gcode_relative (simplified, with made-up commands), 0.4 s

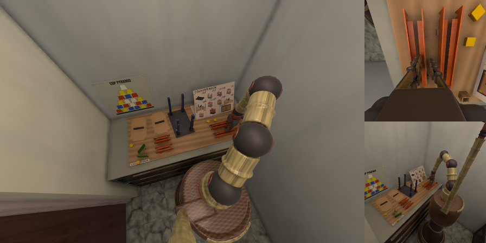R 454 -374 63, 0 0 -100, 100 -1 0, 20. Base. Camera 45 167 1054, 51 -14 -85, -26 -96 0

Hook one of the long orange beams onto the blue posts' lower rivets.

G91 G1 X-0.2 Y0.1 Z-5.6 A0.0 B0.0 C0.0 S0.9
